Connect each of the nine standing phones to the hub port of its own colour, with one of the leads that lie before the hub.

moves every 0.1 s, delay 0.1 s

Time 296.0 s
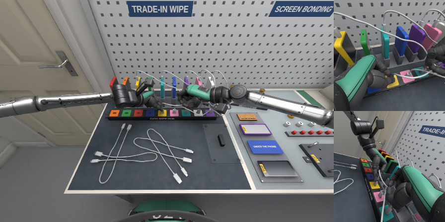C549 R517596345451586512432453556000t517538607i519551608m507545563r490543556l478542551e614548268 L493607351559581495503491400000t516462626i517452625m506455563r490457557l478459552e396543284 E500543

Lt500485496i501506498m500501503r500501503l501501502
hold
Ri501494497 Li501507497m500500503r500501502l500501502
Rt501507497i501495497 L499510499t500485496i501509497
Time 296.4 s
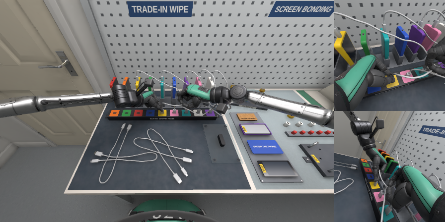C549 R517596345451586512432453556000t517538607i519551608m507545563r490543556l478542551e614548268 L493606351559581495503491400000t516461626i517451625m506456566r490458559l479459553e396543284 E500543

Rt501506497 L500507499t500484495i502510496m500499500r500500499l500499500
Rt501503498i500499498m500500502r500499502l501499501 L500504499t500484495i502511496m500500497r500499498l500499498
R500499501t501502498i500501499m500499504r500496504l501499503 L501501500r500500498
R502494499t501495500i499509500m500499509r500498508l501497506 L501500500t500491497i501506498m500501501r500501501l501501500
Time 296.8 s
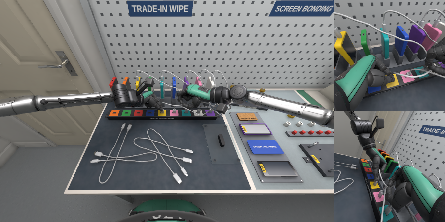C549 R517596345451586512432453556000t517538607i519552608m507545563r490543557l478542552e614548268 L493606350558581494503491401000t516460626i517450625m506455566r490458559l478459553e396542283 E500543

R505488496t500489501i498514500m500499506r500499507l501498506 L500500500t500494498i500502499m500500506r500500503l501501504
R509480494t500489502l500499504e508486492 L496497499t499503498i498493500m500500506r500501504l500501503
R509473491500499500500t500494500i499506500m500500502r500500502 L490492498t499497498i499496501m500500506
R501466488501495498500t500499499m500500504r500500501l500500501 L482486497t499503498i499493499m500500504r500500502l500500502
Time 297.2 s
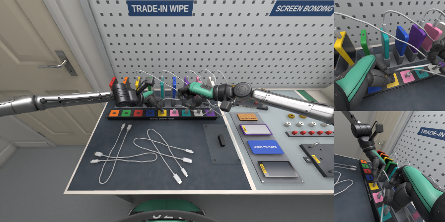C549 R519591343451586512432453556010t517529607i518565607m507543571r490540565l479539558e616545266 L493606350558581494503490401000t515461626i517449626m506456570r490459561l479460555e396542283 E500543

R489462485501491496500r500500501 L477480496t500501499i500498499r500500502e483485485
R476461484502486494500 L476472494t500507500i499493499e482481483
R468465484503483493500 L478463492t500504501i499496501r500500502l500500502
R465473484504482493500 L480456489t500508501i499492501r500500502
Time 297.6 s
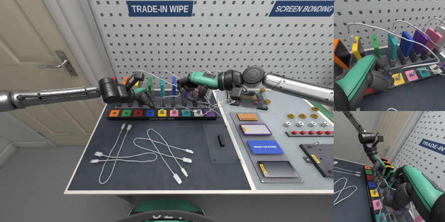C549 R516577338454588508424455547012t518528606i517566607m507543574r490540566l479539559e617539266 L484598348558581494503490401000t515463624i516443625m506456574r490459564l478460557e390537278 E500543

R464480484504482493500t500502500i500498500e480490527 L479453487500499501500t500504500i499497500
R464489484503482493500t500502499i500498499m500500499r500500499e477492528 L471459486499496503500t500508500i499493500
R464495483503482493500t500501500i500498500m499500500r500500501e474494528 L462468486499494504500t500511500i500489500l501501501
R463499484503482493500t500501500i500499500m500500499r500500499e471496528 L454477487499492505500t500511500i500488500
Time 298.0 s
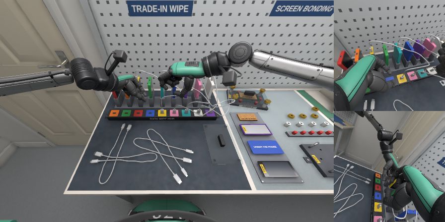C549 R502568331462592502410462524010t518529606i518565607m507543574r490540566l479539559e609535277 L475581344557582496506490401009t515470624i515436625m506456574r490459565l478460559e382530267 E500543

R463498484504482493500t500500501m500501500r500500501e468495527 L450483489500491506500
R463500484503482493500t500501500i500498500r500500499e467496525 L449486489500490507500i500497500r500500501
R464499483504482493500t500499500i500500501m500500501r500500501e464495524 L449486489499490507500
R464500483504482493500e460495523 L449487488499490507500
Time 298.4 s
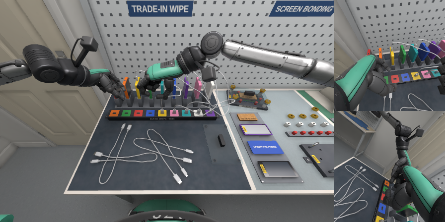C549 R487568325471596497404471498009t518530606i518564607m506544574r490540566l479539559e597534288 L455573339550586502519491402025t515481624i515425625m506456574r490459566l479461560e375529252 E500543

R464499484504482493500t500499500i500501500e457494521 L448487489499489507500
R463499484503482494500e456493518 L448486489500489507500
R464500483503482493500 L448487489500490507500
R464500482503482493500 L449487489499490507500
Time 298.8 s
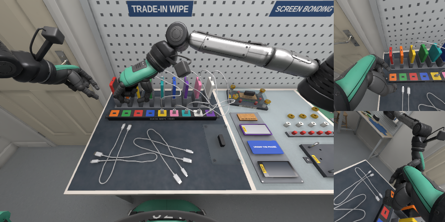C549 R473568318482598496406481472009t517529606i518564608m506543575r490540567l479539559e579531297 L434567335541591509534493406026t515481624i515425626m506456574r490459566l479461560e371531238 E500543

R464499483504483493500 L449487490499490507500
R466500484504483494500 L452487490500490507500
R469500485503485494500e455491501 L456488491500491506500
R474500487503487495500 L463490492499492505500
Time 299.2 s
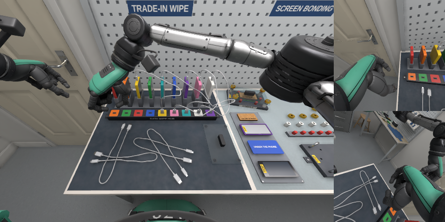C549 R459568312493600497414492449010t517529606i518564608m506543575r490540567l479539559e559529301 L412562331531594513548497412026t515481624i515425626m506456574r490459566l479461560e371534227 E500543

R479500490503489496500 L470491494499494504500
R484500492502492497500 L478494495500495503500
R489500495501495498500 L485496497500497503500
L493498498
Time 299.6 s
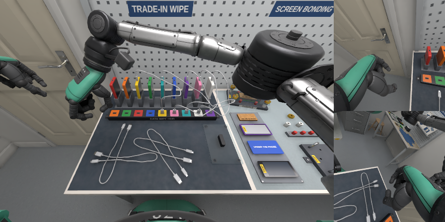C549 R450568308499600500424499435010t517529606i518564608m506543575r490540567l479539559e545526300 L399559328524596515556499417026t515481624i515425626m506456574r490459566l479461560e371535222 E500543

R499499499 L498499500
hold
hold
R500500500
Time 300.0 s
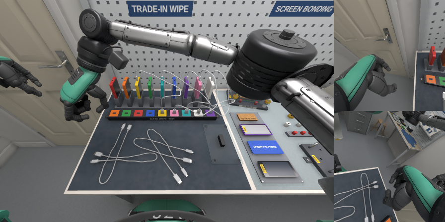C549 R448568307500600500425500434010t517529606i518564608m506543575r490540567l479539559e543526300 L397558328523596515557500418026t515481624i515425626m506456574r490459566l479461560e371535222 E500543

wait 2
R500500500
hold
R500500500
hold
R500500500
B500495500
B500484500
B501469500
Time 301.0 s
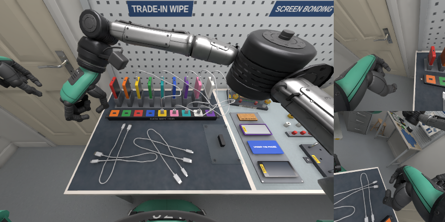C549 R448568307500600500425500434010t517529606i518564608m506543575r490540567l479539559e543526300 L397559328523596515557500418026t515481624i515425626m506456574r490459566l479461560e372535222 E500543

B501455501
B502448501
B501448501
B501457500
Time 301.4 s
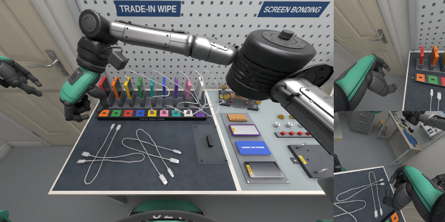C549 R448568307500600500425500434010t517529606i518564608m506543575r490540567l479539559e543526300 L397559328523596515557500418026t515481624i515425626m506456574r490459566l479461560e371535222 E500543

B501471500
hold
hold
hold
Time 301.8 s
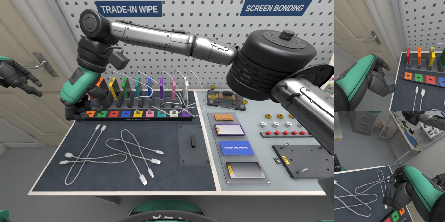C549 R448568307499600500425500434010t517529606i518564608m506543575r490540567l479539559e541526300 L397558328522596515557500418026t515481624i515425626m506456574r490459566l479461560e369535222 E500543

hold
hold
hold
hold
